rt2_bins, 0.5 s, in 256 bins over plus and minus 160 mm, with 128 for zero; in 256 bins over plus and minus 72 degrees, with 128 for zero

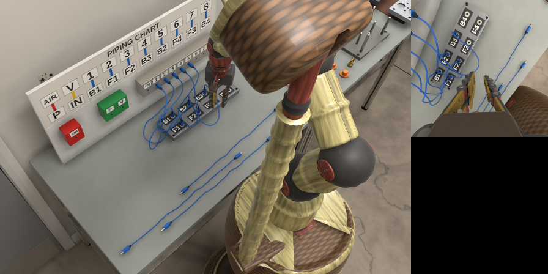R 483 -27 169, 1 -3 -100, -69 -72 2, 23. Base. Camera -272 497 1287, 48 -30 -83, -50 -86 2

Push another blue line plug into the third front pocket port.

0 60 120 93 128 125 77 211 128 128 128
